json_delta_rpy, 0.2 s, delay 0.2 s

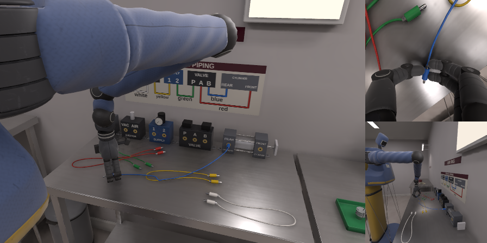R 558 -61 12, 0 -1 -100, -79 -62 1, 6, tips 0 -15 157, 15 13 160, -15 14 159. Base. Camera -143 -530 636, 88 23 -43, 25 -97 1

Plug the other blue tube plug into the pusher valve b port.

{"arm": {"grip": 0.00, "index": {"index_x": 0.0, "index_y": -1.0, "index_z": -0.1}}}
